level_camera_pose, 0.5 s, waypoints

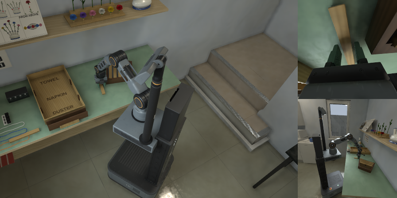R -239 1510 1368, -1 100 0, 94 1 34, 38. Base. Camera 1534, 8 77 63, 99 -11 0
R440878592499600500594501534038 B500500500

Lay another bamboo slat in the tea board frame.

R440878592499600501594500534014
